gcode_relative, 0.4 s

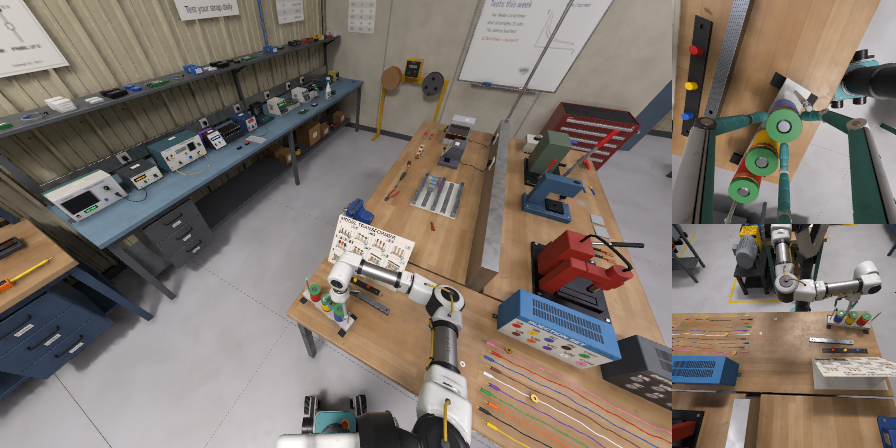R 474 -28 126, 0 0 -100, -77 64 0, 57, tips 0 -35 199, 31 18 199, -30 17 200. Base. Camera 58 -8 1137, 68 -1 -73, -2 -100 0

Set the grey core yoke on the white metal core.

G91 G1 X0.2 Y0.0 Z4.9 A0.0 B0.0 C0.0 S69.5
M100 (thumb) 0.0 -5.6 0.0
M100 (index) 4.9 3.3 -0.1
M100 (middle) -5.5 3.5 -0.1
